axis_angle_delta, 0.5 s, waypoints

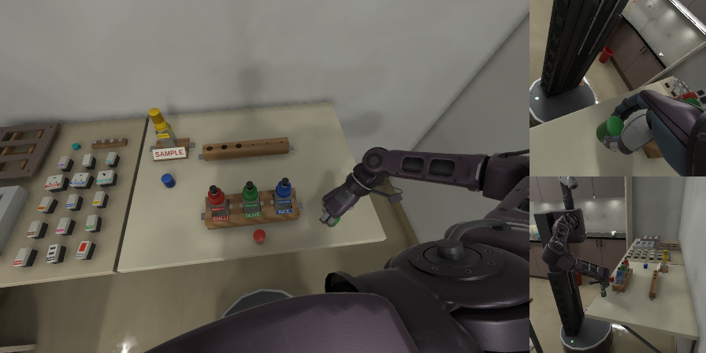R 288 -285 55, 1 0 -100, -26 97 0, 27, tips 13 18 104, 20 58 105, 5 58 105, -8 33 53, -17 32 47. Base. Head -19 58. Camera 116 -26 658, 51 -17 -84, -32 -95 0

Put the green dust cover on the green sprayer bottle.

position: 2.8 5.2 10.2; rotation: 0.01 0.05 -1.00 3.1; gripper: 1.2; thumb: 0.2 2.5 -0.9; index: -0.1 -1.2 -0.4; middle: -0.1 -1.2 -0.4; ring: 0.0 0.0 -0.3; little: 0.0 0.1 -0.3
head: 0.1 0.0
